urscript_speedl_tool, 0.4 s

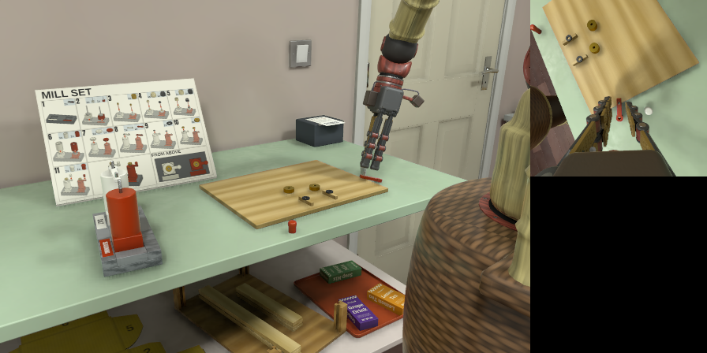R 251 333 1063, -24 96 -17, -11 14 98, 28. Camera 1253, -1 33 94, 100 2 0

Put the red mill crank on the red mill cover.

speedl(in_tool([-0.014, 0.001, 0.058, 0.00, 0.00, 0.00]), a=5)
rq_move(201)
